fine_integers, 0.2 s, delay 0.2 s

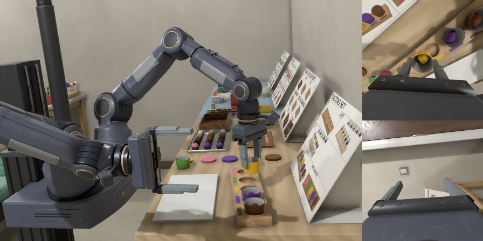R 459 -391 260, 100 -8 0, 0 0 -100, 110. L 556 47 103, 0 0 -100, -57 -82 0, 54. Base. Camera 626 -1135 520, -22 95 -22, 97 21 -9
45930,-39129,26029,-11721,12635,-12655,10953,55613,4662,10317,-29921,9429,19,5405,0,0,0

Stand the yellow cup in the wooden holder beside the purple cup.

45928,-39127,26034,-11725,12629,-12654,10953,54760,1250,8292,-29952,9442,9,5034,-2,2,-1
